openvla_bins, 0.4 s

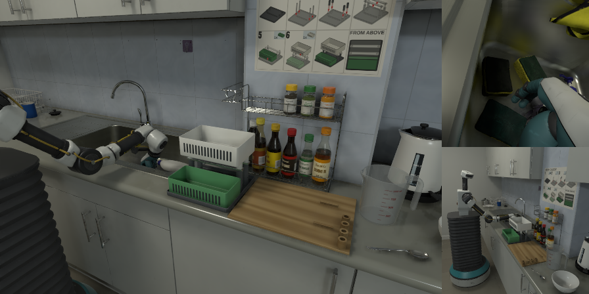R -345 145 1339, 5 97 26, -63 -17 76, 69, tips 15 5 124, 23 89 126, 6 89 125, -10 40 66, -22 39 59. Base. Camera 1376, -1 -92 -38

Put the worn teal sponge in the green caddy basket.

128 132 129 128 127 130 183 128 128 128 128 128 128 128 128 128 128 128 128 128 128 128 128 128 128
